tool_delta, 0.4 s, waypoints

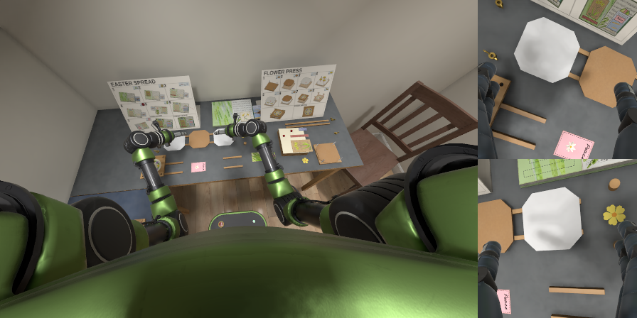R -49 738 487, -24 86 45, 97 21 11, 126, tips 0 -75 146, 12 74 147, -12 74 147. L -352 719 437, -13 88 46, 91 -8 41, 126, tips 0 75 145, 12 -74 147, -12 -74 147. Base. Camera 851, 0 91 41, 100 0 0

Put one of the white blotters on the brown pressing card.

R501481579484459494500i500500500m500499500 L500500500
